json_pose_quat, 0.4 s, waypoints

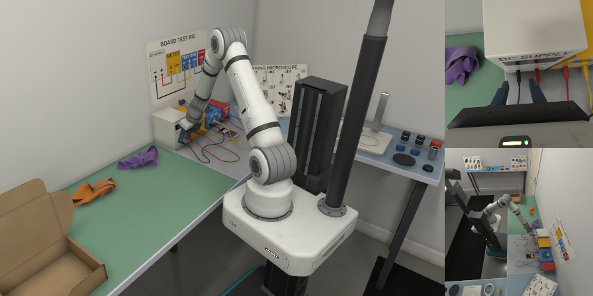R -70 -599 74, 8 -43 -90, -98 -18 0, 43. Base. Camera 715 462 800, -60 -62 -51, -72 69 2
{"arm": {"position": [-0.070, -0.599, 0.074], "rotation": [0.145, 0.748, -0.625, 0.172], "gripper": 0.043}, "base": [0.000, 0.000, 0.000]}

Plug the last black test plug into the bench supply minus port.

{"arm": {"position": [-0.079, -0.552, 0.129], "rotation": [0.151, 0.746, -0.624, 0.179], "gripper": 0.088}}
